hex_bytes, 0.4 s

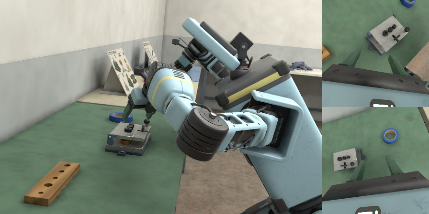R 45 230 1581, -64 77 8, 13 1 99, 60. L -52 312 1205, -34 77 54, 85 0 52, 80. Base. Camera 473, 2 22 97, 100 -9 0

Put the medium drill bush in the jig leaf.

done
